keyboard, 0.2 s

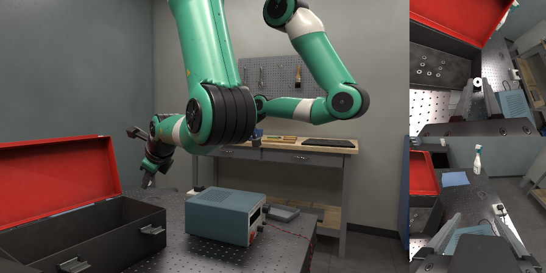R 32 152 1023, -60 60 53, 66 0 75, 80. L -158 218 802, -32 67 67, 42 -53 73, 21. Base. Camera 442, 0 11 99, 100 0 0

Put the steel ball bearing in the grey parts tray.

L> x20 B -3 -13 -0.8
